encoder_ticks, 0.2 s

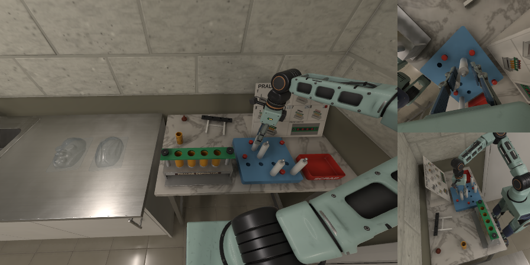R joints 80 57 87 112 -60 76 -37, 436 -167 131, 0 0 -100, 89 -45 0, 41. Torso joints 411. Base. Camera -1 132 647, 68 -2 -74, -3 -100 0
2962,2697,3035,3317,1369,2911,1629,41,411,0,0,2048

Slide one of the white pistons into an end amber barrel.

2962,2697,3034,3316,1369,2911,1629,20,411,0,0,2048
